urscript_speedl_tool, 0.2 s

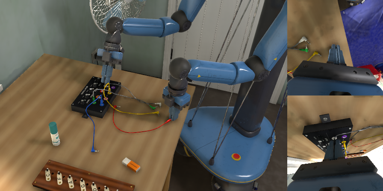R -130 809 1060, -16 82 -54, 96 0 -28, 7. L 144 853 902, 0 100 0, 67 0 -74, 2. Camera 867, 2 64 77, 100 -3 0

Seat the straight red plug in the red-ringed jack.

speedl(in_tool([0.015, 0.000, 0.019, 0.00, 0.04, 0.01]), a=5) # right
rq_move(255) # right
speedl(in_tool([0.000, 0.000, 0.000, 0.00, 0.00, 0.00]), a=5) # left
rq_move(255) # left
